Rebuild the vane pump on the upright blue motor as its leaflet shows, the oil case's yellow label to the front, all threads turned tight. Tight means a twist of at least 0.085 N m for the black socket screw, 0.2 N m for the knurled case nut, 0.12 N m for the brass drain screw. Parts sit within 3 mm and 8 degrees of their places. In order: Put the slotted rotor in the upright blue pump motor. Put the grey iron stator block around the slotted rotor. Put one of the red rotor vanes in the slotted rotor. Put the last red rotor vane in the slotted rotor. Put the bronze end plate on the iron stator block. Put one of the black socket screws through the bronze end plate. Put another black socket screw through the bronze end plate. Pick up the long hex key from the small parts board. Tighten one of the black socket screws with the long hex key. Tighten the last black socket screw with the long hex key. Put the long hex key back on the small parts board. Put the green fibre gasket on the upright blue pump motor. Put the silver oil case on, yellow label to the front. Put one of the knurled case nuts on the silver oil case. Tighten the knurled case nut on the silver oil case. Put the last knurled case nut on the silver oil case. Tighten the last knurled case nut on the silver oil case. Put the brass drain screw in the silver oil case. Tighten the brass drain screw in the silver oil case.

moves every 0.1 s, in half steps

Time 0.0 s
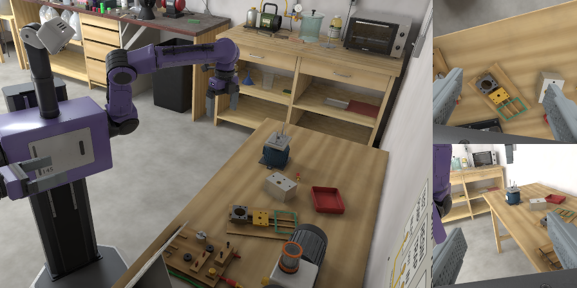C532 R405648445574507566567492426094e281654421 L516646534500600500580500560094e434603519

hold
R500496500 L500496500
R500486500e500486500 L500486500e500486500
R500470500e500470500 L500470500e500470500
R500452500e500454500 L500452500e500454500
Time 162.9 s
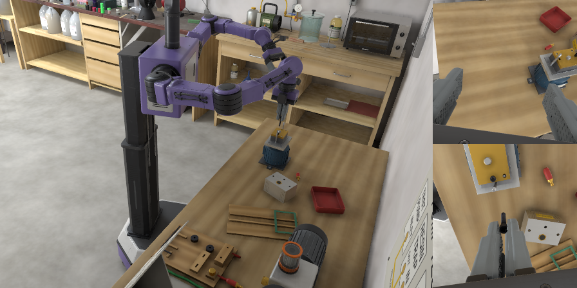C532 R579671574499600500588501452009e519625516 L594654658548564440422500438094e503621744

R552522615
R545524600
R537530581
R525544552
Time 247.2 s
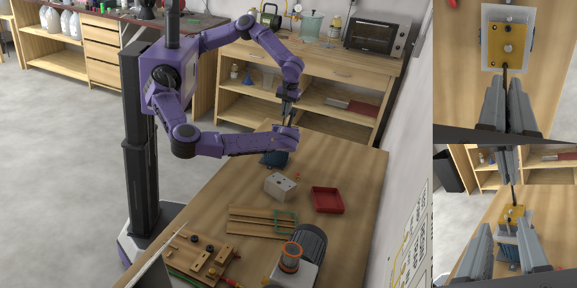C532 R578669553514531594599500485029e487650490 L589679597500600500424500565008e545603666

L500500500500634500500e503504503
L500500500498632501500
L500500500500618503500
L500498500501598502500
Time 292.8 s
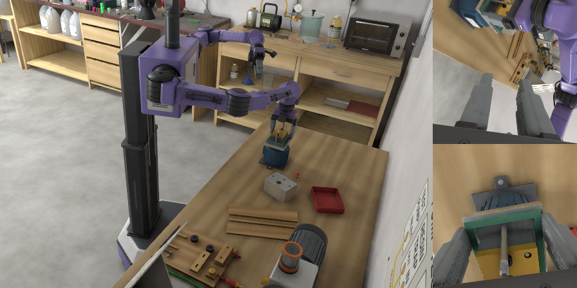C532 R590706599500600499588500452081e530639542 L564654647505557418505418443030e499637747

R500510500
R500508500
R500500500
hold
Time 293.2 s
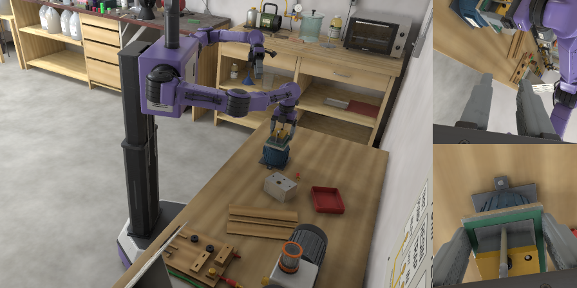C532 R590706599500600500588500452081e530640542 L563654647505557418505418443030e499637747

hold
hold
hold
hold
R500500500500500500510
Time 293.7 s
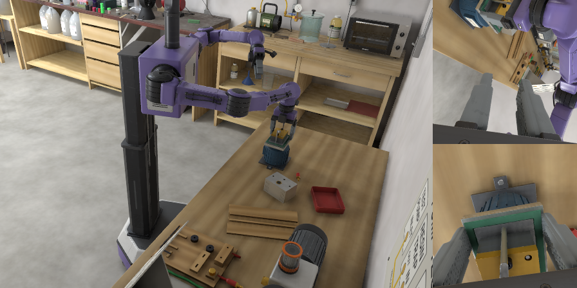C532 R590706599500600499588500452081e530640542 L563654647505557418505418443030e499637747

R500500500500500500508
hold
R500488500
R500470500
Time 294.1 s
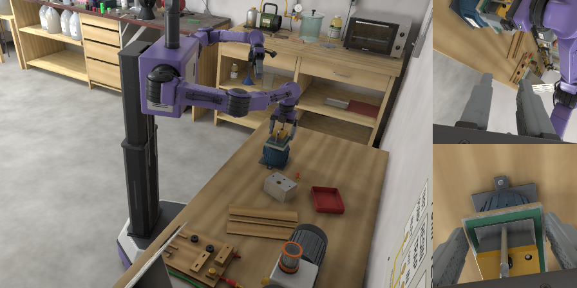C532 R590705599500600499588500452089e530640542 L564654647505557418505418443030e499637747

R500444500
R500422500
R496414493503510497500
R492418481508524494504
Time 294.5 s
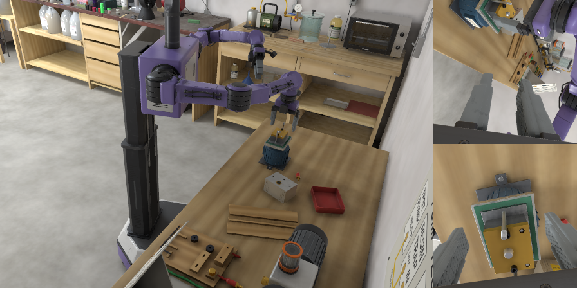C532 R590693599501600500587499450089e530633541 L564654647505557418505418443030e499637747

R483434464514544486500
R478448448520562480500
R473456437523574475500
R471460431524580472500
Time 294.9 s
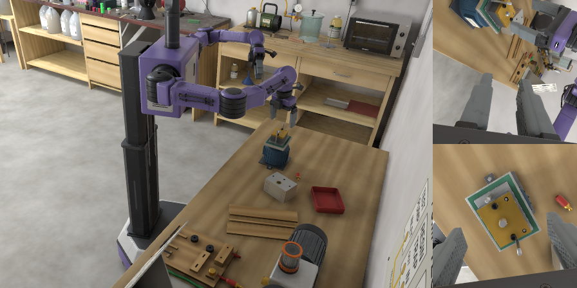C532 R586683590515598509563497422093e524632524 L564654647505557418505418443030e499637747

R472462432520578470500e442518400
R473462434514576470500e443514417 Le498500501
R478466440511566473500
R483472449506556476500
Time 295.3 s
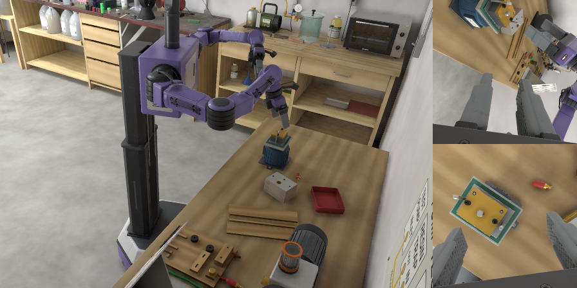C532 R581677579537593506523497403093e514634508 L563654647505557418505418443030e499637747

R485478455503548479500
R483482454502548480500
R481492446501554476500
R476506437497564471500
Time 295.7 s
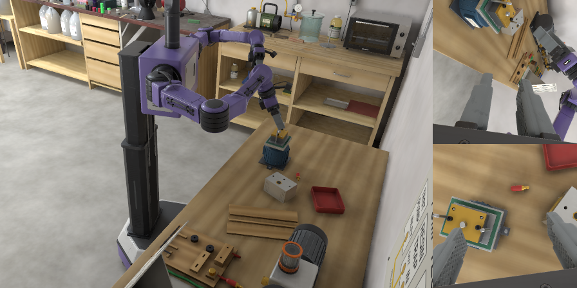C532 R579674572547588496497498400093e509633503 L564654647505557418505418443030e499637747

R473536431494568468500
R471568431491568471500
R472594432488564473500
R472608435485560476500
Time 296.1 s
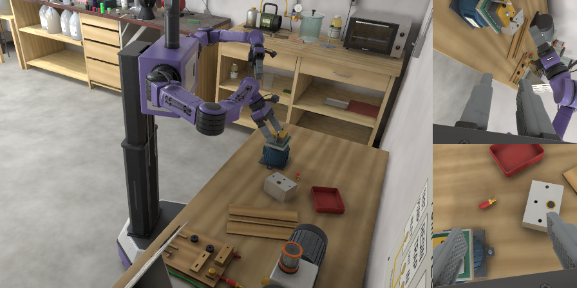C532 R574685558556576469453498412093e506635500 L563654647505557418505418443030e499637747

R473612437484558477500e522536523
R473614439485556479500e523542525
R482608445487546482500e520550527
R496600451493532488500e511548519
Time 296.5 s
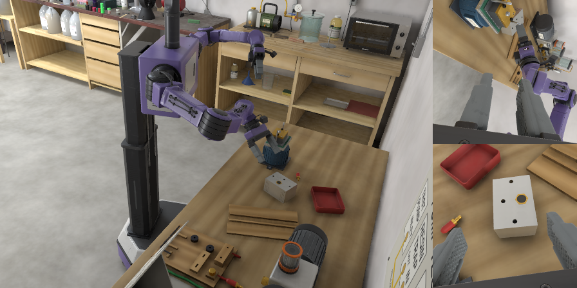C532 R570704548552566446428499431093e510642504 L564654647505557418505418443030e499637747

R508580462495516494500
R512560474
R508536485
R505516493
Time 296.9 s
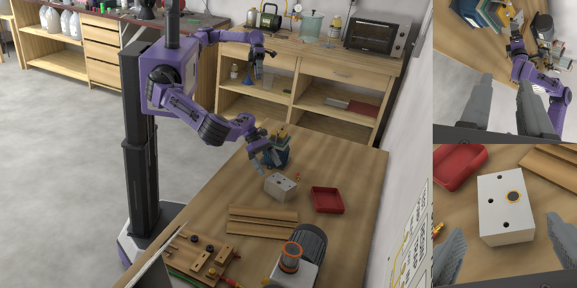C532 R571714544550564442425500434093e510648505 L564654647505557418505418443030e499637747

R500504497500500500500
R500500500
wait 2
R505506493
R513514484
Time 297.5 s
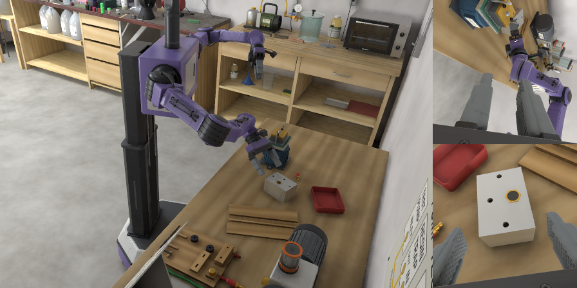C532 R572715544550564442425500434093e510648505 L564654647505557418505418443030e499637747

R521524475
R527532467
R529538466
R530538464
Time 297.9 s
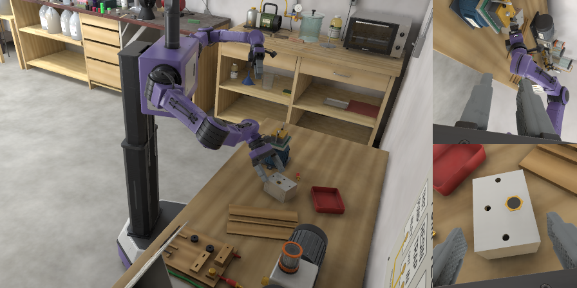C532 R576720538550564442425499434093e508651505 L564654647505557418505418443030e499637747

R530538467
R530536467
R527534470
R522528474
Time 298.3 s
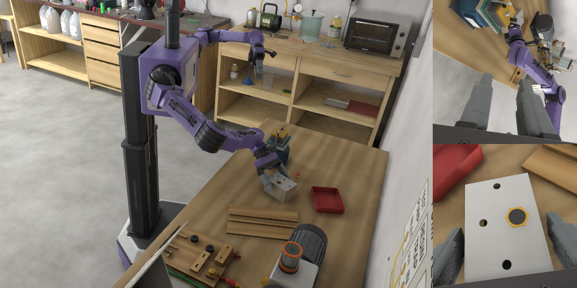C532 R581726533550564442425499434093e507655505 L564654647505557418505418443030e499637747

R514520483
hold
hold
hold
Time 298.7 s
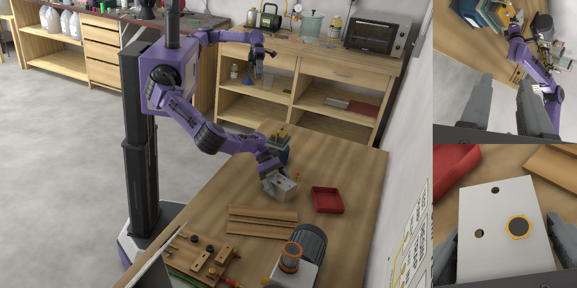C532 R583729530550564442425499434093e507656505 L564654647505557418505418443030e499637747

R500500500502500499460
R500500500502500499460
R500500500500500500460
R500500500500500500490
R500500500500500500490
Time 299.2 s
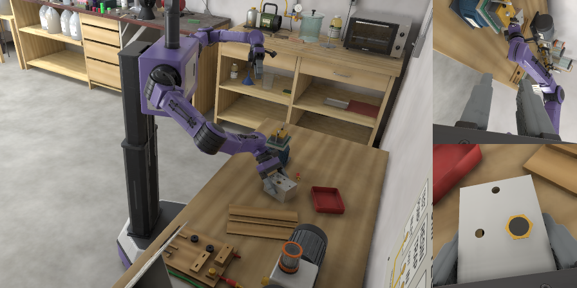C532 R583729530550564442425500434078e507656505 L563654647505557418505418443030e499637747

R500500500500500500490
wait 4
R500482500
R500462500500498500500
R503432503500496500500
R502412512500490500500
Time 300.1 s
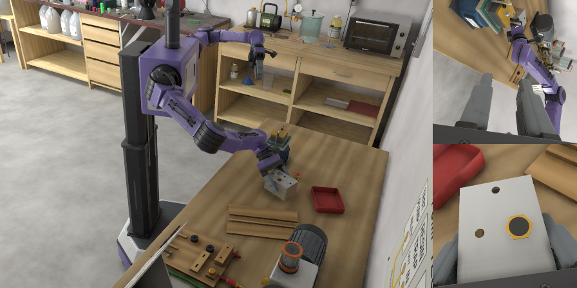C532 R583724530551565443425500433078e506653503 L564654647505557418505418443030e499637747

R506396532499472498500e481458471
R509390555499452498500
R512388571499438498500
R512390579500432500500
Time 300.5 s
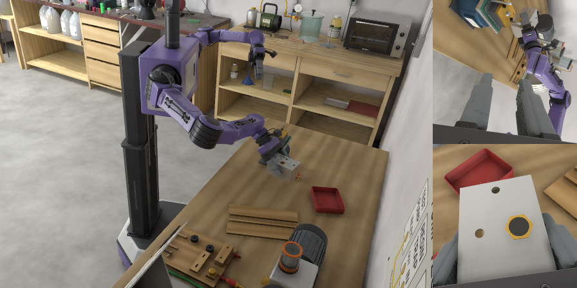C532 R584708537560564453439500421078e502646498 L564654647505557418505418443030e499637747

R513390583500428500500
R512392589502424499500
R510396593502420499500
R509400597502416499500
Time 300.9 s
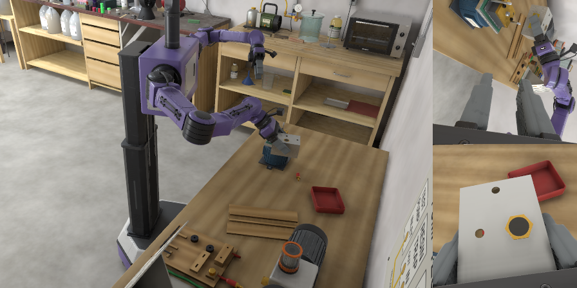C532 R587688553575565487484500401078e496639493 L564654647505557418505418443030e499637747

R506410600502414499500
R504420601502414499500
R502442602502412499500e504488502
R501464601502412499500e518494509
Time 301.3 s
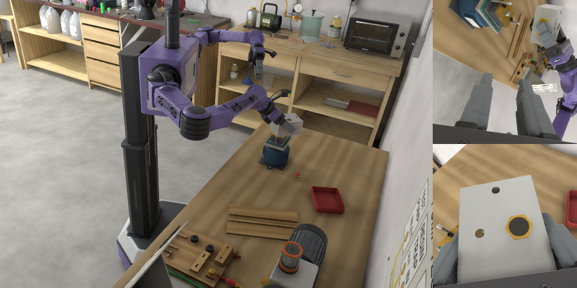C532 R587675568573565521528500404078e494634492 L563654647505557418505418443030e499637747

R500490597502414499500e531504518
R499508592502416499500e539512525
R497516583503426497500
R497520571503436497500
